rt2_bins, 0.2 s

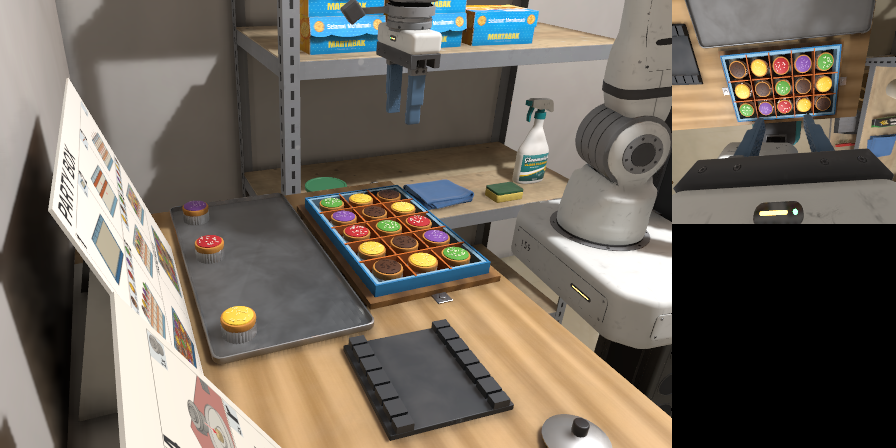R 430 -58 1009, -1 0 -100, 10 -99 0, 53. Base. Camera 760 723 1250, -25 -85 -46, -96 27 2

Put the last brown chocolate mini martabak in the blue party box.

1 128 128 128 128 128 128 132 128 128 128
